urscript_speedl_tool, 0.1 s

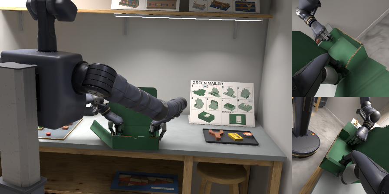R 81 609 1599, -3 100 2, -100 -3 7, 7, tips 15 34 124, 22 55 123, 4 56 123, -11 43 55, -22 42 51. L -143 621 1644, 1 100 9, -99 0 11, 0, tips 17 -39 124, 25 -52 126, 6 -49 123, -10 -43 55, -22 -42 51. Base. Camera 1504, 1 23 97, 100 -3 0

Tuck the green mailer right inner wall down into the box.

speedl(in_tool([-0.003, 0.000, -0.013, -0.19, 0.00, -0.01]), a=5) # right
rq_move(255) # right
set_thumb([0.000, 0.000, 0.000]) # right
set_index([0.000, 0.000, 0.000]) # right
set_middle([0.000, 0.000, 0.000]) # right
set_ring([0.000, 0.000, 0.000]) # right
set_little([0.000, 0.000, 0.000]) # right
speedl(in_tool([0.000, 0.000, 0.000, 0.00, 0.00, 0.00]), a=5) # left
rq_move(255) # left
set_thumb([0.000, 0.000, 0.000]) # left
set_index([0.000, 0.000, 0.000]) # left
set_middle([0.000, 0.000, 0.000]) # left
set_ring([0.000, 0.000, 0.000]) # left
set_little([0.000, 0.000, 0.000]) # left
set_base([0.000, 0.000, 0.00])
